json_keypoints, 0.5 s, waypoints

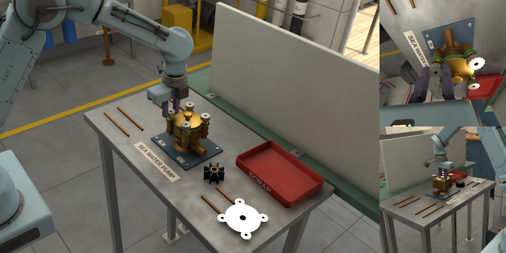R 561 -125 119, 0 0 -100, 100 -2 0, 25. Base. Camera 31 -811 717, 52 60 -60, 78 -63 4
{"arm": {"points": [560.6, -124.5, 239.4, 538.3, -124.3, 119.4, 582.8, -125.1, 119.4]}, "base": [0.0, 0.0, 0.000]}

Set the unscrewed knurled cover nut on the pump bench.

{"arm": {"points": [553.8, -114.0, 241.4, 545.9, -129.7, 121.4, 561.5, -98.4, 121.4]}, "base": [0.4, 0.0, 0.000]}
